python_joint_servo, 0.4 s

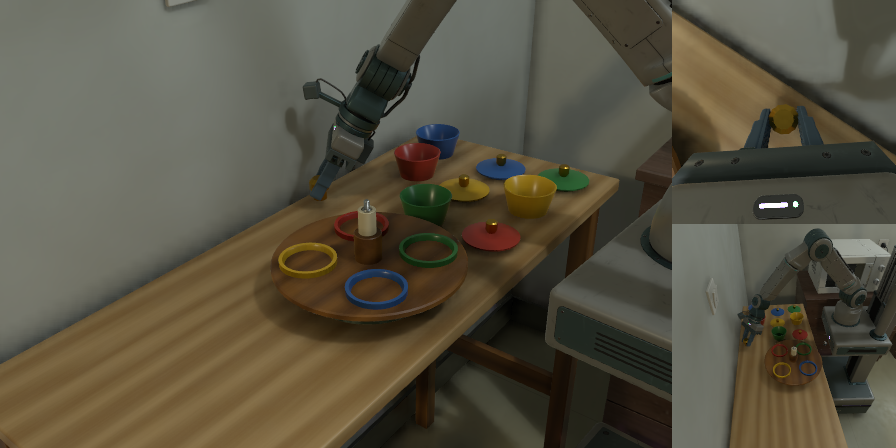R joints -24 38 -15 107 72 24 87, 626 179 36, 37 33 -87, 67 -74 1, 32. Torso joints 439. Camera -190 932 574, 63 -61 -48, -71 -70 -5
arm.servo_j([-0.415, 0.657, -0.261, 1.874, 1.251, 0.415, 1.522])
arm.gripper.move(0.032)
torso.move(0.439)

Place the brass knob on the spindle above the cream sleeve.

arm.servo_j([-0.547, 0.456, -0.355, 1.988, 1.070, 0.466, 1.706])
arm.gripper.move(0.022)
